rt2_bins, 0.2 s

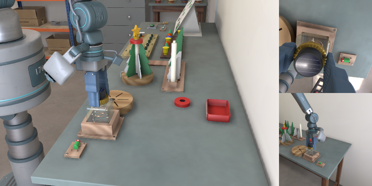R 481 -290 111, -1 -7 -100, -14 -99 8, 58. Base. Camera 721 -983 500, -13 88 -45, 99 14 -3

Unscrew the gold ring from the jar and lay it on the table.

0 128 128 127 129 128 135 119 128 128 128
